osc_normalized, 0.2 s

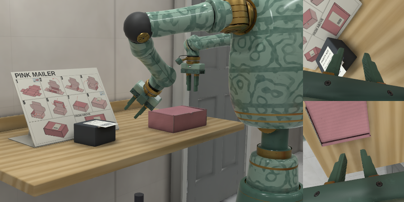R 505 -111 164, -1 0 -100, 100 5 -1, 30. L 427 335 117, 69 13 -71, -59 -47 -65, 40. Base. Camera -714 1315 386, 72 -68 -15, -69 -73 1

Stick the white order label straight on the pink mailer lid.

[0.000, 0.000, 0.000, 0.000, 0.000, 0.000, 0.46, -0.094, 0.138, -0.007, 0.150, -0.150, -0.057, 0.27, 0.000, 0.000, 0.000]
